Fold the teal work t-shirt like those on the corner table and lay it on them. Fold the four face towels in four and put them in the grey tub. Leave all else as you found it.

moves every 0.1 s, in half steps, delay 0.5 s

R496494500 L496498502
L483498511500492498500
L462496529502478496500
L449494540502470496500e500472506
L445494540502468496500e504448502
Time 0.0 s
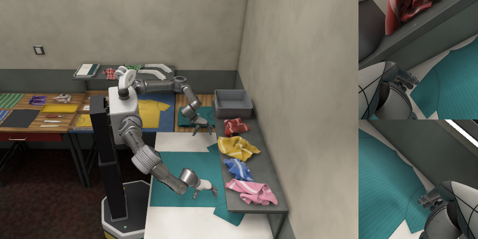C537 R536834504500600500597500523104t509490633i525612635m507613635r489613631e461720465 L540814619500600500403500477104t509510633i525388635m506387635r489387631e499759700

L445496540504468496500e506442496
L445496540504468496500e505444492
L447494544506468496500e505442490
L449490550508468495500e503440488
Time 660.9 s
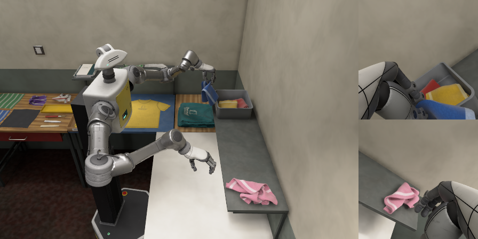C537 R527746475518598497597482485059t512513634i524588636m506589635r489589631e421696427 L553732658520598500402520500003t516464635i525446636m509444637r489449632e473746708

L528498502499500510500t505463484
L528500502499500510500t505463484
L528500502501500510500t505463484
L528500500501500510500t505463484
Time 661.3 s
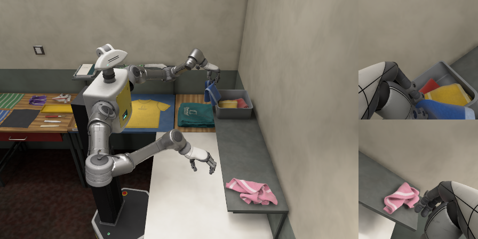C537 R528746475517598497597482485059t512513634i524588636m506589635r489589631e421696427 L560732658512599500401512501003t516464635i525447636m509445637r489449632e479742705

L526500500499500512500t505463484
L524500502499500512500t505463484
L522506502501500512500t505463484
L520510503501500512500t505463484
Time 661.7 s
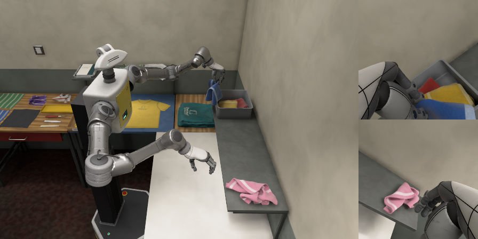C537 R528746475518598497597482485059t512513634i524588636m506589635r489589631e421696427 L567732659504600500400504501003t516464635i525447635m509445637r489449632e484738702

L518512501501500512500t505463484
L518512501501500512500t505463484
L520512501501500512500t505463484
L516512501499500512500t505463484
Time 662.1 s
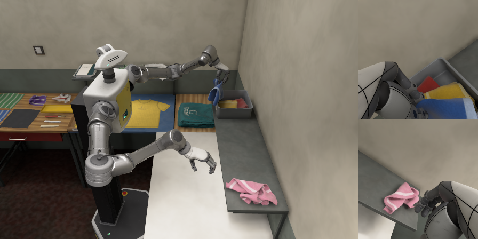C537 R528746475517598497597482485059t512513634i524588636m506589635r489589631e421696427 L573733659494600500400494501003t516465635i525447635m509445637r489449632e490734698

L510514499499500510500t505463484
L506514500501500508500t505463484
L504516502501500508500t505463484
L504516502501500508500t505463484
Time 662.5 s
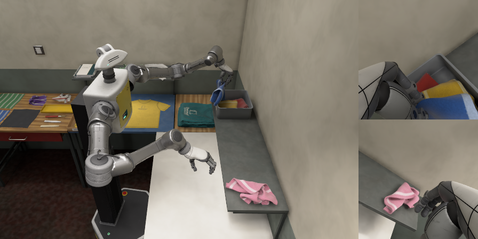C537 R528746475517598497597482485059t512513634i524588636m506589635r489589631e421696427 L577736659484599500401484501002t516465635i525447635m509445637r489449632e495731693

L504516502501500508500t505463484
L504512500501500508500t505463484
L500506500t505463484
Lt505462484
